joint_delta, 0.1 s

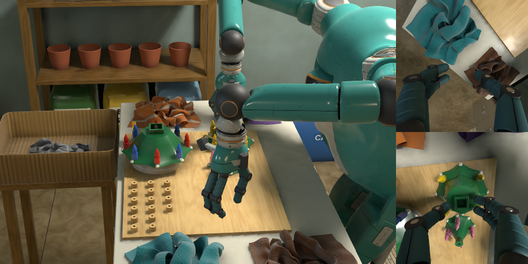R joints 106 67 -94 129 88 -71 -93, 371 -156 863, 0 0 -100, -100 4 0, 43, tips 0 -30 146, 12 29 147, -12 29 147. L joints 102 99 -86 97 -76 83 -119, 461 456 965, 1 0 -100, -75 -66 -1, 46, tips 0 32 145, 12 -32 146, -12 -31 146. Torso joints 437. Base. Camera 631 1543 1714, -9 -88 -47, -100 9 1

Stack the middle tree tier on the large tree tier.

R483491492495476510506491t500505500i500495500m500495500 L500500500500500500500501t500500500i500500500m500500500 B500500500
